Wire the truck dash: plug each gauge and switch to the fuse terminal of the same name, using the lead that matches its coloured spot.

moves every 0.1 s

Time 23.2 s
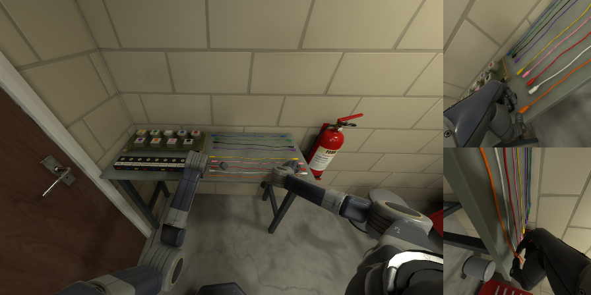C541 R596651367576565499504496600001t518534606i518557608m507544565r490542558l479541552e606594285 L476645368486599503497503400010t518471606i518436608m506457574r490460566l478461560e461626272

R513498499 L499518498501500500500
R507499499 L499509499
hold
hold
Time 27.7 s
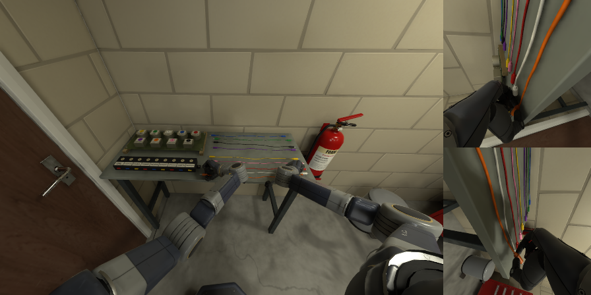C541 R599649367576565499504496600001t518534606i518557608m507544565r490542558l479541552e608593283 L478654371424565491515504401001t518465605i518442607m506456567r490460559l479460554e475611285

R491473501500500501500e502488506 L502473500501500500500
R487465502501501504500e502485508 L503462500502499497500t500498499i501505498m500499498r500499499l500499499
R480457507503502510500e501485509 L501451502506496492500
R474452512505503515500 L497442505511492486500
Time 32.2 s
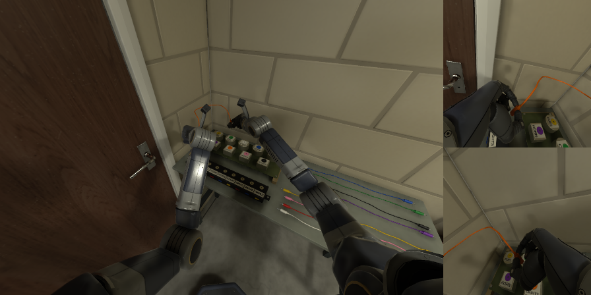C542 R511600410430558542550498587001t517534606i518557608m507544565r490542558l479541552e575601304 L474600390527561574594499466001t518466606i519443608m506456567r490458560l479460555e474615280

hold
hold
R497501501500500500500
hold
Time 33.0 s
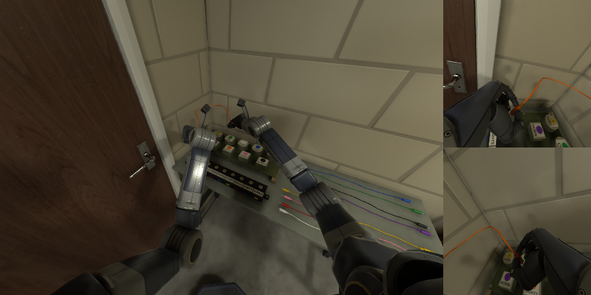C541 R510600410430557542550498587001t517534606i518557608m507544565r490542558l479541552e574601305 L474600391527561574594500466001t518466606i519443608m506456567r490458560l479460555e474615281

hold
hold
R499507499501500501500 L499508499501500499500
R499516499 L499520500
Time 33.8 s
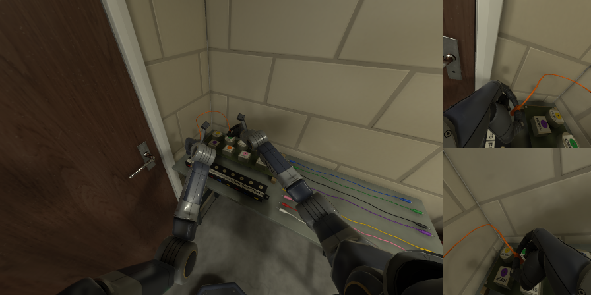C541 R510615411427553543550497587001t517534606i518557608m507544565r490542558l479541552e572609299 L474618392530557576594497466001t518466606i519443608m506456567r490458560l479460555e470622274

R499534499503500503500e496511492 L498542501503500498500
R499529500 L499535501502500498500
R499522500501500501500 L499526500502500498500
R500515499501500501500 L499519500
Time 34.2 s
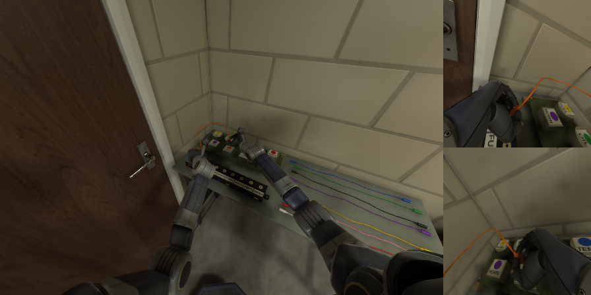C541 R510629412426550545550497587001t517534606i518557608m507544565r490542558l479541552e570613296 L474635393531554578594496466001t518466606i519443608m506456567r490458560l479460555e467626269

R499507498501500501500 L500510499
R499501499
hold
hold
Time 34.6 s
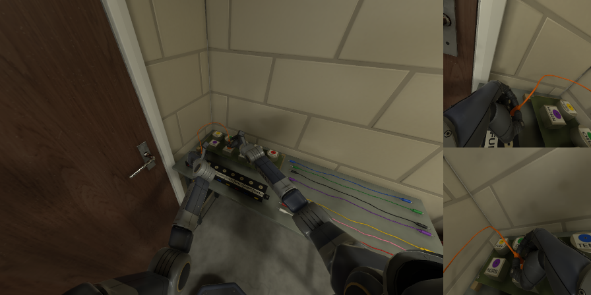C541 R510631412425548545550496587001t517534606i518557608m507544565r490542558l479541552e570614295 L474637393531553579594496466001t518466606i519443608m506456567r490458560l479460555e466626269

hold
hold
L499499499
L498498499
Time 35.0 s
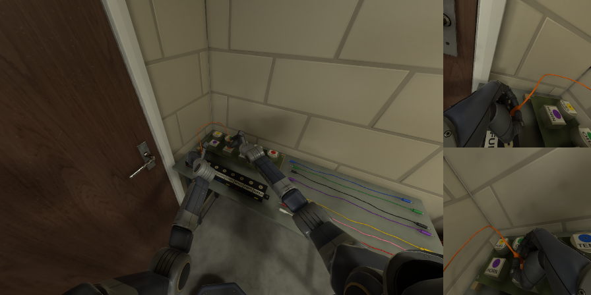C541 R510631412425549545550496587001t517534606i518557608m507544565r490542558l479541552e570614295 L474637393531553579594496466001t518466606i519443608m506456567r490458560l479460555e466626269

hold
hold
hold
R500502498 L500502499
R500505498 L500504499499500499500
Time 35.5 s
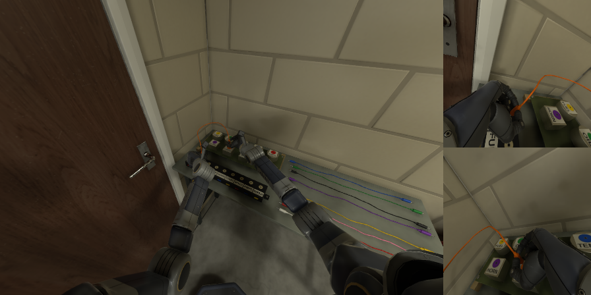C541 R510631412425549545550496587001t517534606i518557608m507544565r490542558l479541552e570614295 L474637394531553579594496466001t518466606i519443608m506456567r490458560l479460555e466626269

R499505498 L500505499
R499504498 L499505499
R499504499 L499504499
R500503499 L499503498
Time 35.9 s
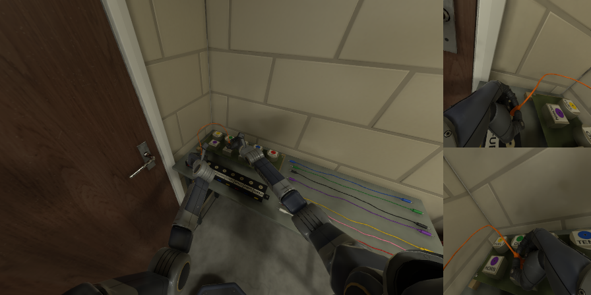C541 R510634411425549545550496587001t517534606i518557608m507544565r490542558l479541552e569615295 L474640394532554578594494466001t518466606i519443608m506456567r490458560l479460555e466626269

R501502498 L499502497
R503502497 L499501496
R502501497 L499500495
L498500495
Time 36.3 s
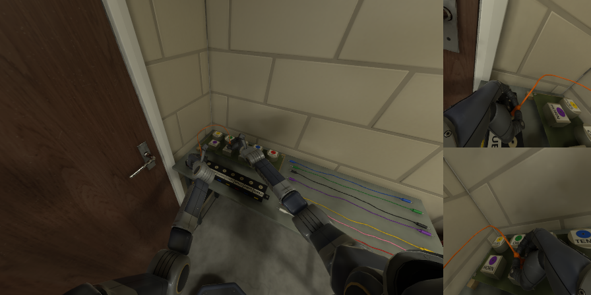C541 R511634411425548545550496587001t518534606i518557608m507544565r490542558l479541552e570615294 L473640392532554578594495466001t518466606i519443608m506456567r490458560l479460555e466627268

hold
hold
hold
hold
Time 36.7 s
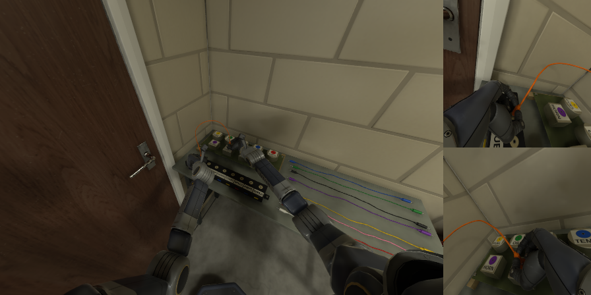C541 R511634411425548545550496587001t518534606i518557608m507544565r490542558l479541552e570615294 L473641392532554578594495466001t518466606i519443608m506456567r490458560l479460555e466627267

hold
hold
hold
hold
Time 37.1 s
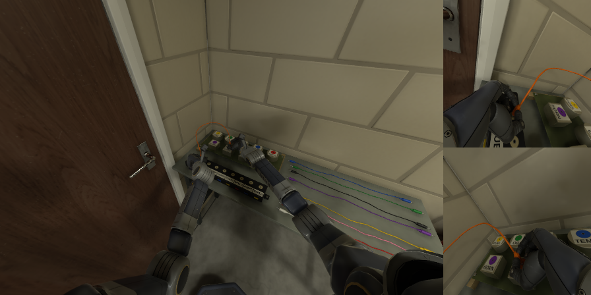C541 R511634411425548545550496587001t518534606i518557608m507544565r490542558l479541552e570615294 L473641392532554578594495466001t518466606i519443608m506456567r490458560l479460555e466627267

hold
hold
R499501499499500499500t500505498i501495498 Lt500497499i500504498m500500501
R499502499t501510495i502491495m500500501 L500501499499500500500t500495498i500506497m500499500r499500499l500500499
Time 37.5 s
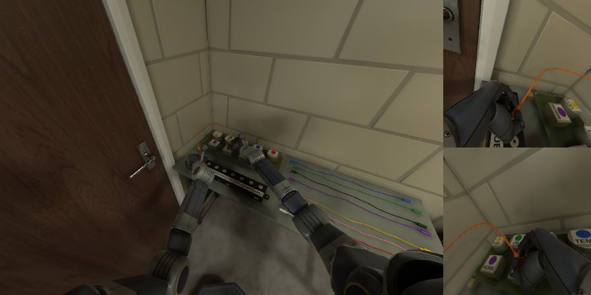C541 R511634411425549545550497587001t518534606i519557608m507544565r490542558l479541552e570615294 L473641392532554578594495466001t518466606i519443608m506456567r490458560l479460555e465627267

R499502499499500498500t501514493i502487493m500501500r499501500 L500502499498500501500i501506496m500499498r499499498l500499498
R499503499m500501499r499501499l500501499 L500503499t500493497i501507496m500500497r500499497
R500503499499500498500i501487492 L500503499499500500500t501492497i502508496m500500497l500499498
R501503500499501498500t500515492m500500498 L500503499498500500500t501491496i502510495m500499498r500499498l500499498
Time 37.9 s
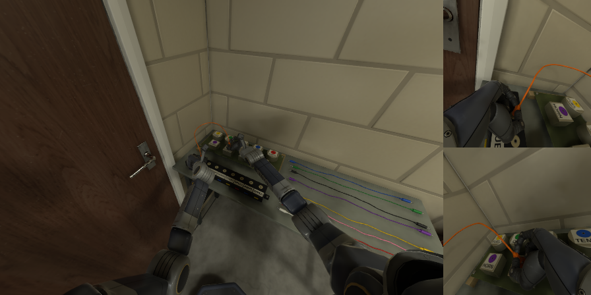C541 R510635411426551544550496587001t519535606i523555607m507545564r490542557l478542552e569615295 L473641392531556577594495466001t518466606i519443608m507456565r490457558l478459552e466627268

R501503500t501515492r500501499 L500503499498500501500t501489496i502511494m500499498
R501504499499500499500 L500503499498500501500t501488494i502512492
R501503499499500499500 Lt501487493i502513491r500500499
Lt501486493i503514491
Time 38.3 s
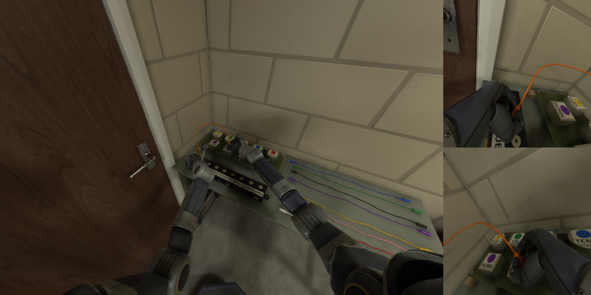C541 R510636411427553544550496587001t518535606i519556608m507545563r490543556l478542551e569615295 L473642392531558576594495466001t518466606i518443608m507455563r490457556l478458551e466627268

hold
hold
hold
hold
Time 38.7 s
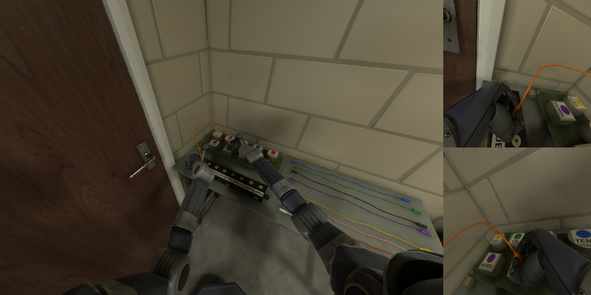C541 R510636411427553544550496587001t518535606i519556608m507545563r490543556l478542551e569615295 L473642392530558575594495466001t519465606i519443608m507455563r490457556l478458551e466627268

hold
R500500498t501507496i501493496 L499500499t500493497i501508496
R500498499t500500499i500499500 L499498499500500500500t500501500i500501500
R499494499498500497500t500498500i500501500 L499494499499500502500t500502500i500499500
R499490499495500495500t500497501i500503500 L500489499498500504500t500503501i500497500
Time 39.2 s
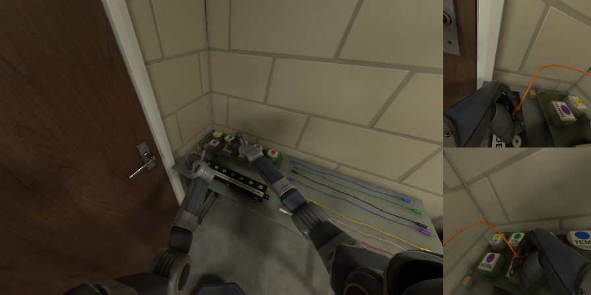C542 R510635411429556543550497587002t518534606i519558609m507545563r490543556l478542551e569614295 L472641391529560574594497466003t519467607i519443608m507455563r490457556l478458551e466626268

R499486499494500494500t500496500i500504499e504485513 L501486500498500504500t500503501i500496500
R499487499495500495500 L500488499498500504500t500502500i500495500m500500501r500500501l500500501
R500492499497500497500t500499500i499503500m500499505r500498503l501498502 L500493499t499500499i499497500m500501505r500502504l501502503
Rt500501500m500499506r500499503l500499503 Lm500500506r500501503l500501503
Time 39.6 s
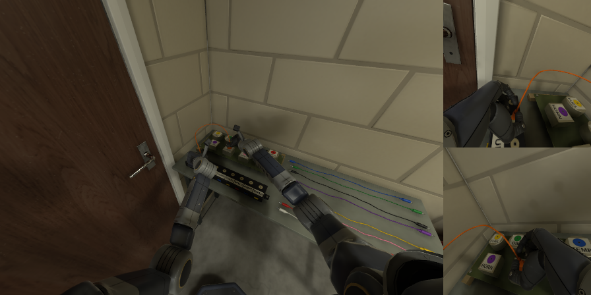C541 R510631411433563539550500587007t518530606i519562608m507544565r490542558l478541552e570610299 L473637392526563573594500466007t518469607i518438608m507456566r490458558l478459553e467625270

Rm500500507r500498507l501498506 Lm500500506r500502506l501502505
Rm500500506r500500504 Lm500500506l500501503
Rm500500505r500500504l500500503 Lm500501505r500500504
Rr500500502l500500502 Lm500500502r500500502l500500502
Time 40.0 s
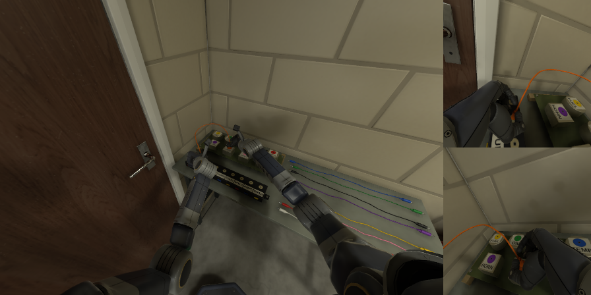C541 R510631411433563539550500587006t518531606i518562608m507544573r490541563l478540557e570609299 L473637392526563573594500466007t518469606i518438608m507456573r490459563l478461556e467625270

Rt500504500i500496500m499500502r500499503l500500502 Lt500496500i501505500m500500502r500500503l501500503
Rt500505500i500495500 Lt500495500
R499500500i500495500m500500501 L499500500i501506500
Ri501495500 Li500506500
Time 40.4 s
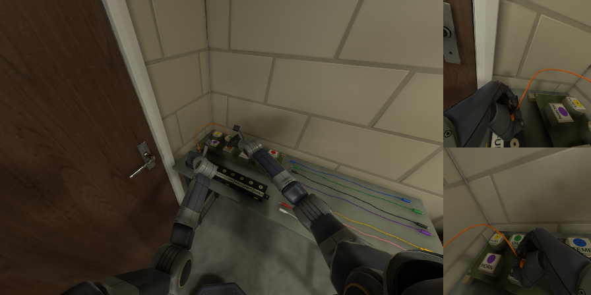C541 R510631411433563539550500587000t518536606i518558608m506544574r490540566l478539559e570609300 L473637392526563573594500466000t518464606i519443608m507456574r490459566l479461559e467625270

Ri501495500 L500500500t500499500i500506500
Rt500501500i501495499 Lt500499500i501506499
R500501498t500502500i501495499 L500501499t500498500i501505498
R500503498t500503500i501495499 L500503498t500497500i501505498
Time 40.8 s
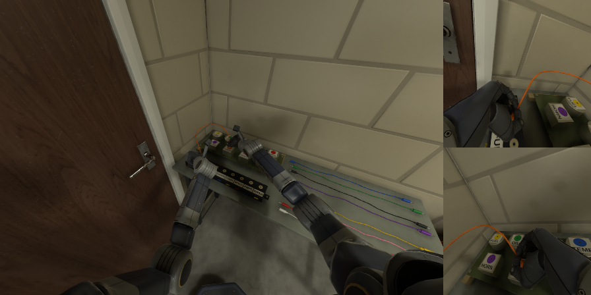C541 R510632411433563539550500587000t518537606i520553608m507544574r490540566l478539559e570609300 L473638392527563573594500466000t518463606i519448608m507456574r490459566l479461559e467625271

R500504499i500498499 L500505498t500496500
R500507499t500501500i500498499 L500508498t500499499i500503498
R500511499t500504498i500495497m500500498r500500498l501500499 L499511499t500496497i501506496m500500498r500500498l500500499
R500514499t500507496i501492495m500500497r500500497l501500497 L499514499t500493496i501508495m500500497r500500497l500500497
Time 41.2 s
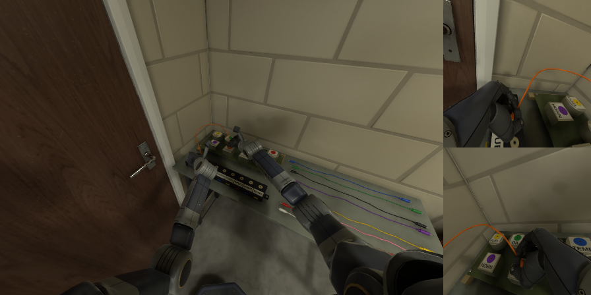C541 R510633412432562540550499587000t519538605i519552608m507544573r490540565l479539559e570610300 L473639393527562574594500466000t518463605i519448608m507456573r490459565l479461559e467625271

R500516499m500500497 L499516499m500500497
R500518499t500507497m500500497r500500497 L499517499t500492497i502508495m500500497r500500497
R500517499m500500497r500500497l501500498 L499517498m500500497r500500497l501499498
Rm500500497l501500498 L499517498m500500497l501499498
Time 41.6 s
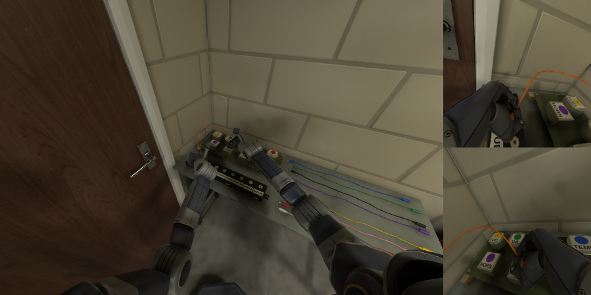C541 R510634413432561540550498587000t519539604i519552606m507544569r490540561l479539556e569611301 L473640394527561575594501466000t519463604i519449607m507456569r490459561l479460556e467625272

Rm500500497r500500497l500500498 L499517498m500500497r500500497l501499498
Rm500500497l500500498 Lm500500497l500500498
Lm500500497r500500497l500500498
R501516498m500500497r500501498l500501498
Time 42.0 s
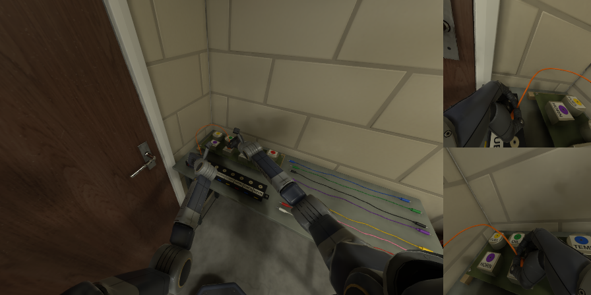C541 R510634413432562540550498587000t519538604i519552606m507544566r490540559l479540553e569610301 L473640394527561574594501466000t519462604i519448607m507456566r491460559l479460553e467625272

Lm500500497r499499498l500499498
R501515498 L499515498i502508497
R500508498499501499500t499503500i500497499m500500501r500500501l500500501 L499508498499500500500t499496500i500503499m500500501r500500501l500500501
R500501498500500500500t499496503i499506501m500500506r500500504l500500503 L498500499500500500500t499503501i499494500m499500504r500500504l500501503
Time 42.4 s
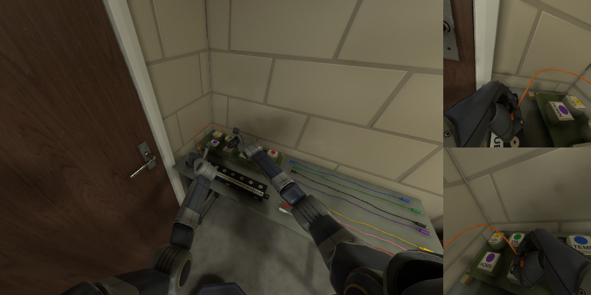C541 R510634412433562540550498587000t519538604i519552607m507544565r490541558l478540553e569611300 L473640393527561574594500465000t518463605i519448607m507456564r490459558l479459552e467625271

R501499498t499491503i499512501m499499509r500499504l501498505 L498498498t499508504i498488501m499501509r500501508l501502507
R502498497t499490503i498513501r500500507l501499506 L498497496t499509502i498487501l500501506
R505492495t499492502m500500505 L498492492t499508502m500500505l500501504
R508487492t499497499i499503500l500500502 L496488488501500500500t500503499i500497500m500500502r500500502l500500502
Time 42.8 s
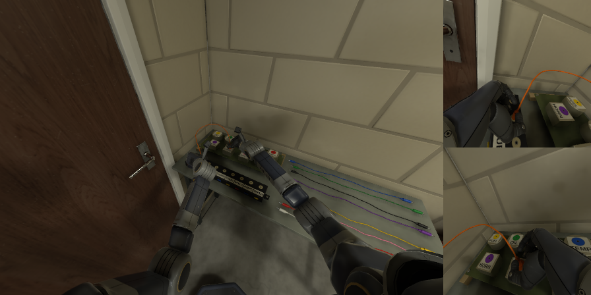C542 R512632410432562540550499587010t518528608i517566608m506543574r490540565l479539559e571611297 L472638390527561574594501466011t517472607i517435608m506457572r490460565l478461559e467626268

R510483491t500500499l500500501e511498497 L495484486m500500502
R510480492i500499500e512496499 L496480487t500499500
R506476495e508493503 L497474492t500499500
R503471497500499499500e507489506 L498467497499502501500
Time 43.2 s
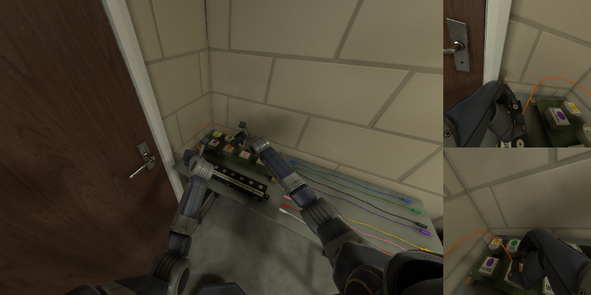C541 R515622408432562540550499587010t518529607i517565608m507543574r490541566l479539560e575610297 L471628386527561574594501465010t518471607i518435608m506457574r490460566l479461560e466627267

R510464494500495494500 L497459499497507506500
R520462488500491488500 L495455498493513511500
R530467483500486483500 L493457497490518515500
R536475480500482480500 L493463497489521518500
